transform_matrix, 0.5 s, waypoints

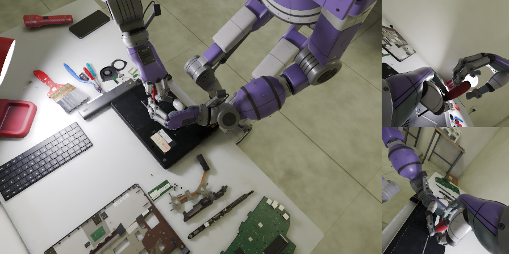R 408 -27 161, 3 1 -100, 14 99 2, 40, tips 15 19 124, 24 74 125, 7 75 125, -10 40 66. L 415 -26 106, 21 -98 -2, -98 -21 -5, 9, tips 16 -31 124, 21 -55 126, 4 -54 125, -9 -34 99. Base. Camera 655 340 788, -35 -30 -89, -76 65 8
right matrix: -0.990 0.135 0.034 0.408 0.136 0.991 0.012 -0.027 -0.032 0.016 -0.999 0.161; gripper: 0.040; thumb: 0.015 0.019 0.124; index: 0.024 0.074 0.125; middle: 0.007 0.075 0.125; ring: -0.010 0.040 0.066
left matrix: -0.043 -0.977 0.211 0.415 -0.028 -0.210 -0.977 -0.026 0.999 -0.048 -0.018 0.106; gripper: 0.009; thumb: 0.016 -0.031 0.124; index: 0.021 -0.055 0.126; middle: 0.004 -0.054 0.125; ring: -0.009 -0.034 0.099
base: 0.000 0.000 0.000

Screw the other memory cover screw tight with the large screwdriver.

right matrix: -0.613 -0.790 0.033 0.410 -0.789 0.613 0.023 -0.025 -0.038 -0.012 -0.999 0.162; index: 0.024 0.075 0.126
left matrix: -0.039 -0.976 0.213 0.415 -0.023 -0.212 -0.977 -0.026 0.999 -0.043 -0.015 0.106; gripper: 0.008; middle: 0.004 -0.053 0.125; ring: -0.010 -0.034 0.099
base: 0.000 0.001 -0.001
